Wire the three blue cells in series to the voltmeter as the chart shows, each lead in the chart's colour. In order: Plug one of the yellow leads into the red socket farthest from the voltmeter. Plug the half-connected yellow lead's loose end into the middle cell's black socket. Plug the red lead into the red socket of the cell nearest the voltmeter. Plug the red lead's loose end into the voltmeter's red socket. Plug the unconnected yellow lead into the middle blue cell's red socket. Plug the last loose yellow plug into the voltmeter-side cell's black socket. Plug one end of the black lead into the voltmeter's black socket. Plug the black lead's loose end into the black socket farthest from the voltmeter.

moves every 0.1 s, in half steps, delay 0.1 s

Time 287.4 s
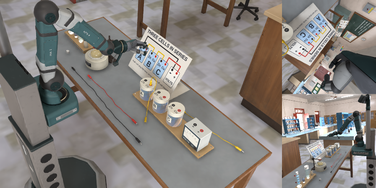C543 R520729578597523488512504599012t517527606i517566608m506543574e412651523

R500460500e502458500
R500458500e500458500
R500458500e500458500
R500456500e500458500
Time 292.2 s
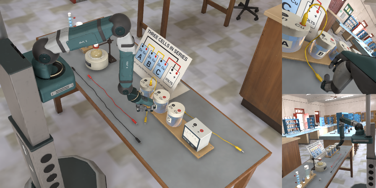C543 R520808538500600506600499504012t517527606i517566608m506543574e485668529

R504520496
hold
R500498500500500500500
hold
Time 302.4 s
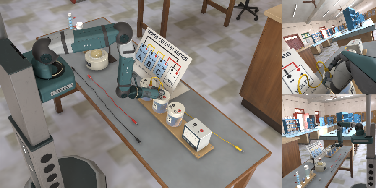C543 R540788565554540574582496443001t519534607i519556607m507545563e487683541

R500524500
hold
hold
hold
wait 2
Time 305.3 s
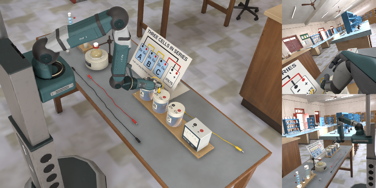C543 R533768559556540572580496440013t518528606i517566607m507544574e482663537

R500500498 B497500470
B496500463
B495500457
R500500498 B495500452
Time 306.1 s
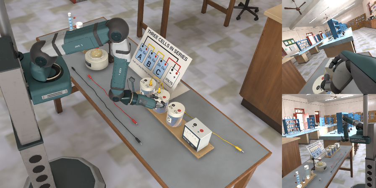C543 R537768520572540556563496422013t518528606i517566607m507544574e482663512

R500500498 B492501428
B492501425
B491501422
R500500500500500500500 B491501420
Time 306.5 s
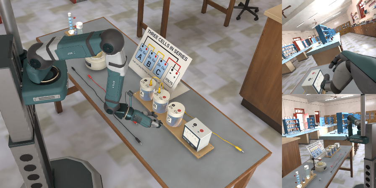C543 R533768486583540539544496410013t518528606i517566607m507544574e478663491

B491501419
B491501418
B491501416
B491501416
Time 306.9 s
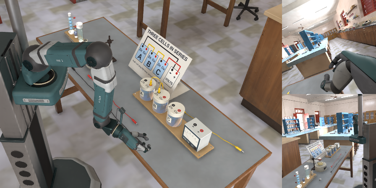C543 R520768451590540517521496402013t518528606i517566607m507544574e467663468

B491501418
B491501419
B491501420
B491501422
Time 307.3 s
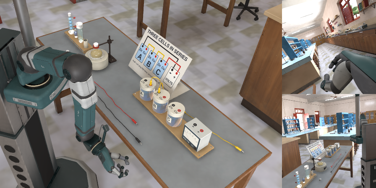C543 R498768418591540494495496400013t518528606i517566607m507544574e451663449

B492501425
B493501429
B493501432
B493501436
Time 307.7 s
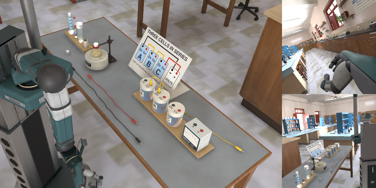C543 R471768395588540473473496404013t518528606i517566607m507544574e433663435

B493501441
B494501446
B495501452
B496501457
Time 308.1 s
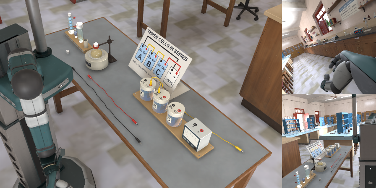C543 R446768381581540458455496411013t518528606i517566607m507544574e416663428

R500500500 B496501463
B497501470
R502500502 B498501477
B498501483
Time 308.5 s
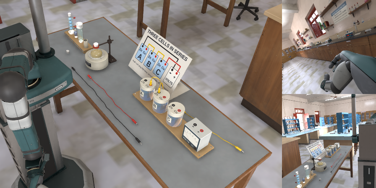C543 R429768375576540449445496416013t518528606i517566607m507544574e405663425

R502500500500500500500 B499501489
hold
B503501504
B507501513
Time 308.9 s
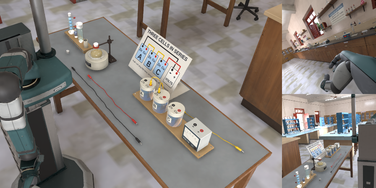C543 R425768373574540446443496418013t518528606i517566607m507544574e402663424

B513501522
B518501530
R502502500 B522501536
R502500500 B526501543
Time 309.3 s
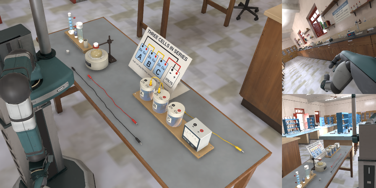C543 R438768374578540452449496414013t518528606i517566607m507544574e412663423

B529502550
R502500500 B533502557
B536502561
B539502567
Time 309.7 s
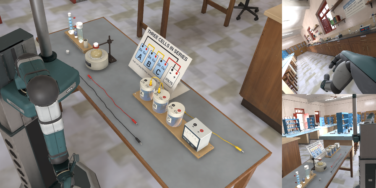C543 R469768378585540465464496407013t518528606i517566607m507544574e435663422

R502500502500500500500 B541503573
B542503576
B543503576
B543503577
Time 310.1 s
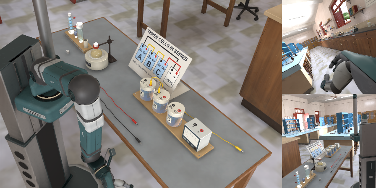C543 R510768391590540485486496401013t518528606i517566607m507544574e467663426

B543503578
B542503576
B541503574
B539503571
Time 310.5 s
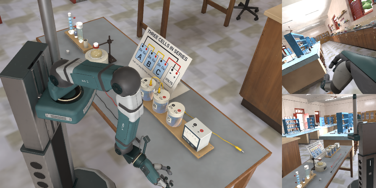C543 R549768416591540508510496401013t518528606i517566607m507544574e499663439

B537502566
B534502561
B530502555
R498500500 B527502548
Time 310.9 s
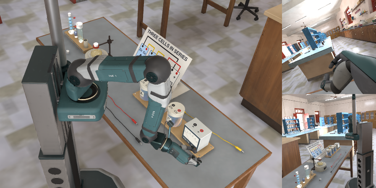C543 R578768444588540527531496405013t518528606i517566607m507544574e524663456

B523501539
B518501531
R500498498 B513501524
R498498498 B508501516
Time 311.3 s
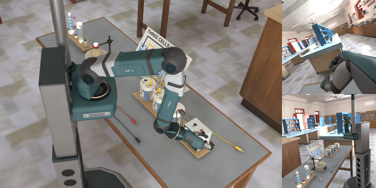C543 R592768464583540538543496410013t518528606i517566607m507544574e537663469

R498498498 B504501508
hold
hold
hold
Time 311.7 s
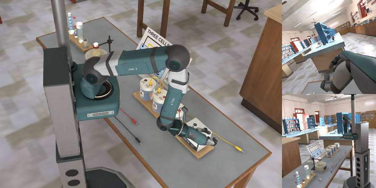C543 R595768468583540540545496411013t518528606i517566607m507544574e540663472

R494498502493496509500 B500500500
R490498505483492517500
R485498509474488526500
R479498514466482533500
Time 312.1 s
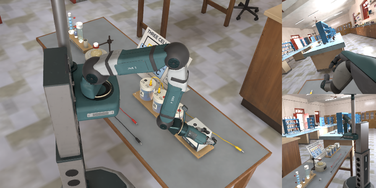C543 R594768468580545539547494412013t518528606i517566607m507544574e538659472

R477496516463476537500
R477498518463472539500
R477500520465470539500
R477500520467468539500
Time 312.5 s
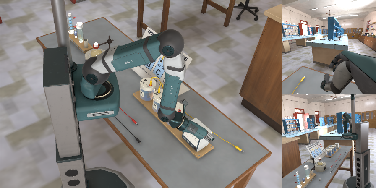C543 R589769471560572534562486423013t518528606i517566607m507544574e532648474

R476500522469464536500
R476502522468462534500
R476504524470460534500
R476506526472458534500
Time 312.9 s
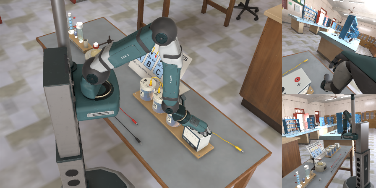C543 R581770475526594522585489448013t518527606i517566607m507544574e525638478

R474506526474458532500
R472506526476456530500
R472508528478454530500
R472510530480452530500
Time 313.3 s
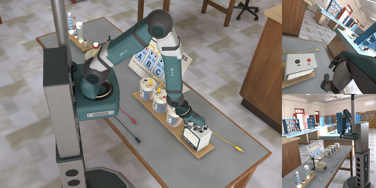C543 R574772480498600506598503480013t518528606i517566607m507544574e521634482

R470510532480450528500
R468510532482450525500
R468510534484450525500
R466512535486448525500
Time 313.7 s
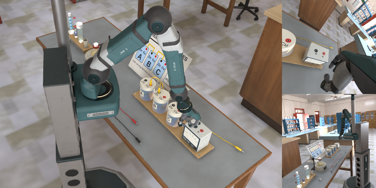C543 R567774485479597486596523515013t518528606i517566607m507544574e521633486

R464514535488446523500
R465514537488446521500
R463514539490446521500
R463514539491446521500
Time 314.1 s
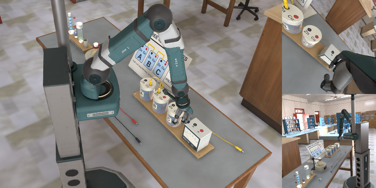C543 R558777491473590465577542548013t518528606i517566607m507544574e522634492

R461514539491446521500
R459516539493446521500
R459516539493446521500
R459516537495444518500
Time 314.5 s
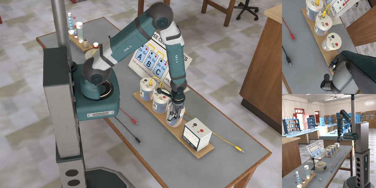C543 R550780499478583449545555570013t518528606i517566607m507544574e523636499

R459516537495444518500
R458518535495444520500
R460518533497444518500
R462518531497446518500
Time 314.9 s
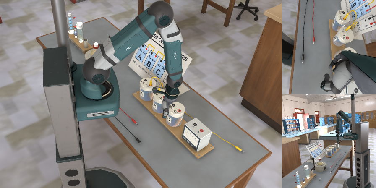C543 R541783506491579439503562579013t518528606i517566607m507544574e524640508

R460520529497446520500
R462520527499446520500
R466518525499448518500
R468518522499452518500
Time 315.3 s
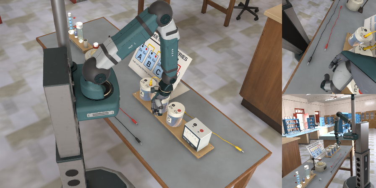C543 R533787513507577437462560570013t518528606i517566607m507544574e525644518

R471518520499456516500
R473518518501458516500
R473518516501460516500
R473518516499460518500
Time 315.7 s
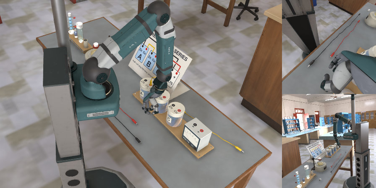C543 R526791519518579441433554551013t518528606i517566607m507544574e524649527

R473520518499460518500
R473522520501460518500
R473522518501460518500
R475522518501460518500
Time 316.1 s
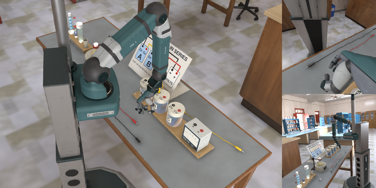C543 R520796523525582448414543527013t518528606i517566607m507544574e522655536

R475524516501460520500
R475528516501460520500
R473528518501462520500
R475526518501462520500
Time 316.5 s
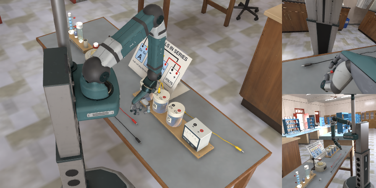C543 R515801527527585455405531502013t518528606i517566607m507544574e519662545

R475528518502462522500
R475528518500462524500
R475528518500462524500
R475528518502464522500
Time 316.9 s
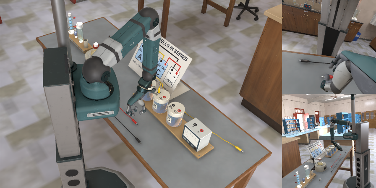C543 R508808532524590464405514470013t518528606i517566607m507544574e514670553

R479522516501472518500
R487516511499480514500
R494508504501490508500
hold
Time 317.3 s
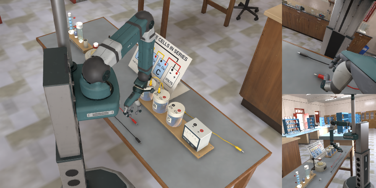C543 R503813536519593469413501450013t518528606i517566607m507544574e510678559

hold
R500500500500500500500
hold
hold
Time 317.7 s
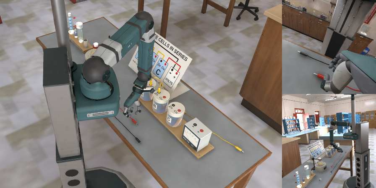C543 R503813536518593469414500449013t518528606i517566607m507544574e510678559

hold
R502518496500502500500
R504536494
R504540494500502500500
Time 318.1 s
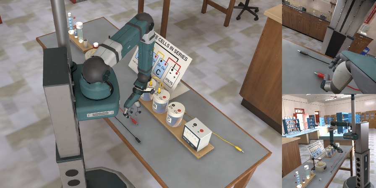C543 R503816535518593469414500450013t518528606i517566607m507544574e510679559

R504538496500502500500t500505500i501495500
R502532496
R500524498i501495500
R500512500t500502500i500495500
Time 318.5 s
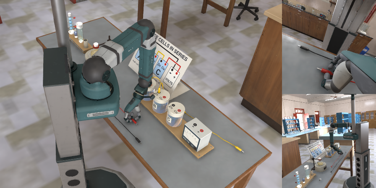C543 R504824534517593469413499451006t518531606i518562607m507544574e512688559

Ri500496500
Rt499502500i500495500
Rt499503500i500495500
Rt500501499i500498499
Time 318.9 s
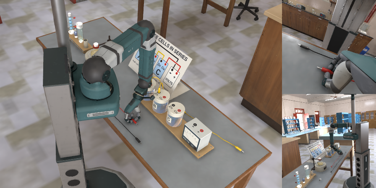C543 R504825534517593469413500450002t518533606i518557608m507544574e512689559

Rt500506497i501495496m500500498
Rt501511494i502490493m500500497
Rt501508496i502493496m500500497
Rt501504498i501497498m500500497
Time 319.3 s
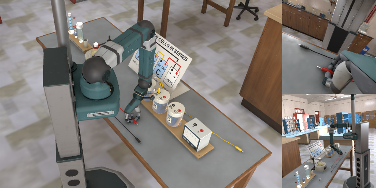C543 R504825534517593469413500450000t518535606i519556607m507544571e512689559

Rm500500497
Rm500500497
Rt500505498i500494498m500500497
hold
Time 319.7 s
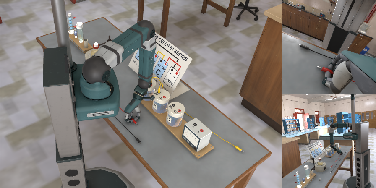C543 R504825534517593469413500450001t518535606i519557607m507544568e512689559

R500498498m500500497
R500494498
R502488500
R500480500m500501498
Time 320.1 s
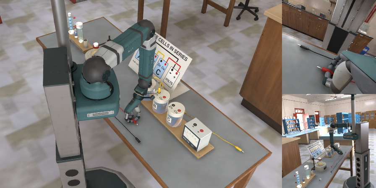C543 R504824534517593469413500451001t518534606i519556607m507544564e512688559

R500472498
R500462500
R500460500
R500474500
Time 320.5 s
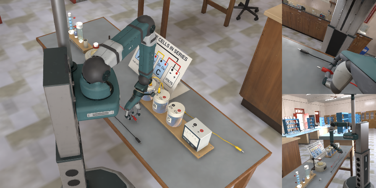C543 R504817534517593469413500450001t518534606i519556607m507545563e512682558

hold
hold
hold
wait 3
R510486503505506492500
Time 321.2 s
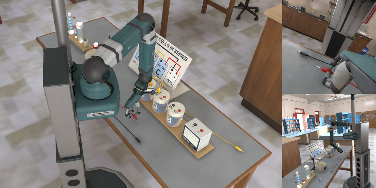C543 R504815534517593469413500451001t518534606i519556607m507545563e511679558

R521470509515510483500
R531454514522516474500
R539442517528522468500
R545436519529526464500t501506497i501494497
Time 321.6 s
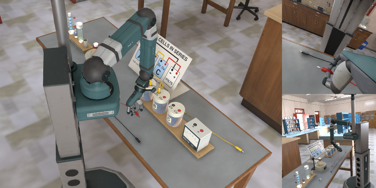C543 R508809537526594477410515458001t518535606i519556607m507545563e512669554

R549436518531530464500t501508496i501493496
R551440514529532464500t502509496i502492496
R551444512530534466500t501510495i502490495
R551450510530536466500t501511494i502489494
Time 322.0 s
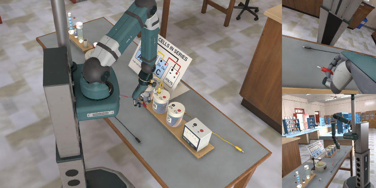C543 R520795541547588490412546485001t518535606i519556607m507545563e511649543

R551454506530536468500t501513493i502488493
R552458502530538470500
R556462498528540472500
R558468492528542476500
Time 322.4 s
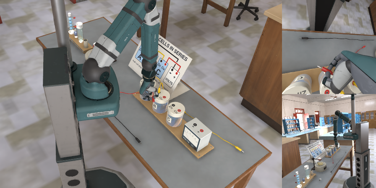C543 R532784543565576493427565522000t518535606i519555607m507545563e509639533

R557474488528544476500
R557478486530542476500
R555480484532540476500
R551484484534538473500
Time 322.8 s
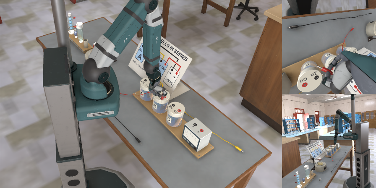C543 R545778541574566486452566557000t518535606i519555607m507545563e511635526

R547488483536534471500
R543494483536532471500
R539498481538530469500
R533502482540526467500
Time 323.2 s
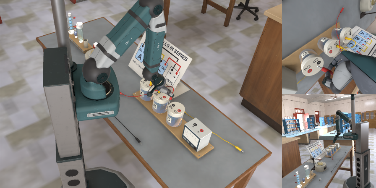C543 R556774538581555481483553583000t518535606i519555607m507545563e517639524

R529506484540522465500
R527508484539520463500
R525512482539518463500
R519516485536514467500
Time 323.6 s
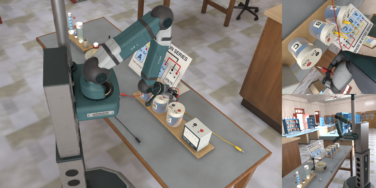C543 R563774534589540480510526596000t518535606i519555607m507545563e529655525

R515520489530510472500
R508528493519506483500
R502532496507502491500
R500520498t501511495i502490494
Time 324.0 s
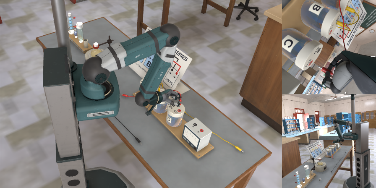C543 R567778532594528480521501598000t518535606i519555607m507545563e537675526

R500508500t501507497i501494496
Rt501505498i501495497
hold
hold
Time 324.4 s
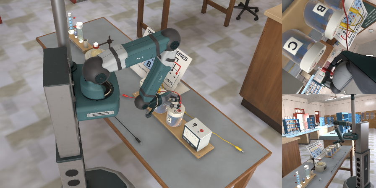C543 R567781531594526480521500598001t518535606i519556608m507545563e538679526

hold
hold
hold
R502502498504502504500
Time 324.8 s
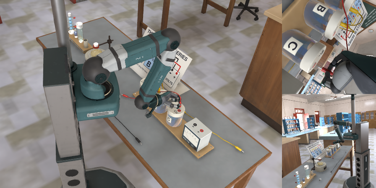C543 R567781531594526480521500598001t518535606i519556608m507545563e538679526

R502502494509504507500
R502502494513506507500t500507497i501494497
R502504494513506507500
R502508496506504506500
